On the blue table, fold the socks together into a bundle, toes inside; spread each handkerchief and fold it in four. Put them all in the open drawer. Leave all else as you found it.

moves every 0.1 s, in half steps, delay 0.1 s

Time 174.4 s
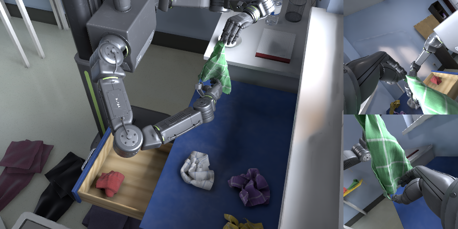C550 R530741496466534588593501536031t513517605i517561605m503561606r489562602l476564592e457724414 L542688497447574459552567553000t510465605i518458605m502457606r489462602l476461592e548704584

hold
hold
R496500502501504498500
R495500504501510498500
R494500506501516498500
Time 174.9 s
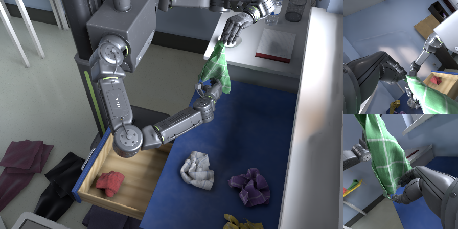C550 R530741496467534588594500535031t513517605i517561605m503561606r489562602l476564592e457724414 L542688497447574459552567553000t510465605i518458605m502457606r489462602l476461592e548704584

R494500506500520500500
R494502506500524500500
R493502507500524500500
R494500506501524498500
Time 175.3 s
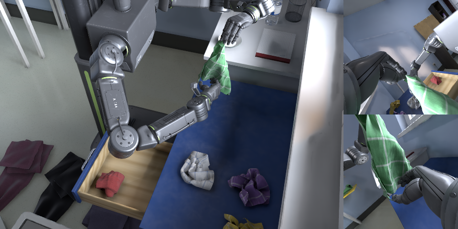C550 R529741497477534591597500524031t513517605i517561605m503561606r489562602l476564592e454723412 L542688497447574459552567553000t510465605i518458605m502457606r489462602l476461592e548704584

R493498507500524500500
R494498506500524500500
R493498507500524500500
R495498509500524500500e507446485
